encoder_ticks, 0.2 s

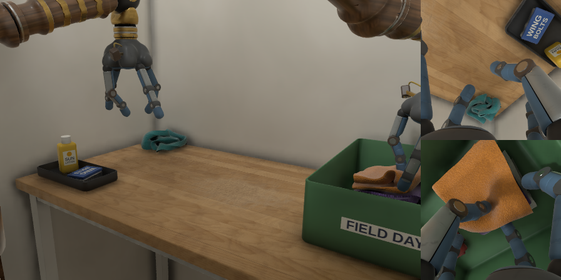R joints 23 27 10 56 9 -89 61, 653 -476 91, 2 26 -97, -6 -96 -26, 28, tips 0 -12 179, 73 0 179, 0 35 181, -91 0 179. L joints -54 -5 43 110 4 -106 -3, 500 179 189, 0 -1 -100, -97 26 0, 47, tips 0 12 179, 129 0 171, 0 -55 179, -116 0 177. Torso joints 665. Base. Camera -181 -481 339, 83 50 -25, 52 -86 0
2309,2355,2163,2681,2147,1031,2744,28,0,-12,179,73,0,179,0,35,181,-91,0,179,1435,1988,2536,3305,2096,839,2016,47,0,12,179,129,0,171,0,-55,179,-116,0,177,665,0,0,2048

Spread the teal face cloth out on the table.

2306,2343,2154,2717,2124,1026,2757,32,0,-12,179,73,0,179,0,39,180,-91,0,179,1435,1988,2536,3305,2096,839,2016,47,0,12,179,129,0,171,0,-55,179,-116,0,177,665,0,0,2048
